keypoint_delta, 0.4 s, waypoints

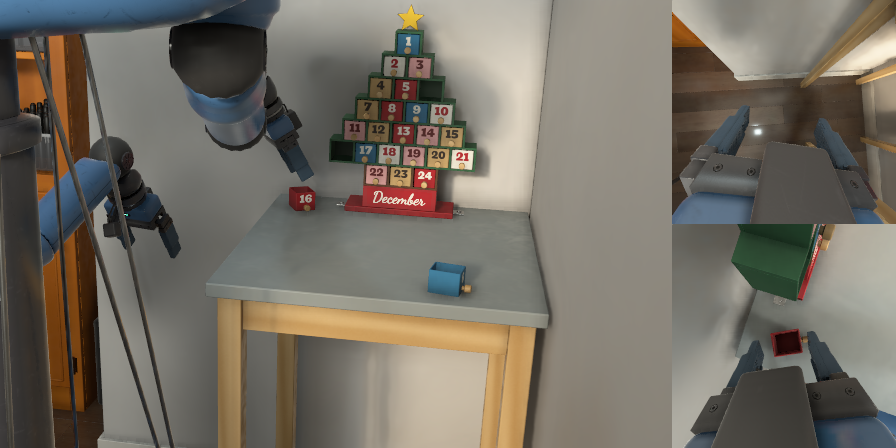R -58 417 1709, 48 86 16, 33 0 -94, 64. L -336 546 1578, 19 87 46, 92 0 -38, 94. Base. Camera 1259, 1 30 95, 100 -4 0

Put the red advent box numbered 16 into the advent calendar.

R502546500499500500500501501 L500500500 B500500500
